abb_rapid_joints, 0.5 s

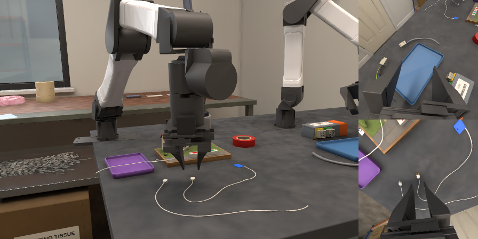R joints 20 48 56 77 88 36, 451 -123 39, -3 3 -100, 27 96 2, 26. L joints -50 -1 131 53 37 66, 322 365 116, 60 -53 -60, -78 -55 -29, 75. Camera 976 -240 234, -96 18 -20, 18 98 -2
T_ROB_R: MoveAbsJ [20.1,47.8,56.1,77.1,88.0,35.7], vmax, fine, tool0;
T_ROB_R: g_MoveTo 25.7;
T_ROB_L: MoveAbsJ [-50.3,-1.1,130.6,53.1,37.1,65.8], vmax, fine, tool0;
T_ROB_L: g_MoveTo 75.0;

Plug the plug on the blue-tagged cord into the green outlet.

T_ROB_R: MoveAbsJ [20.2,48.5,56.9,75.8,88.2,36.2], vmax, fine, tool0;
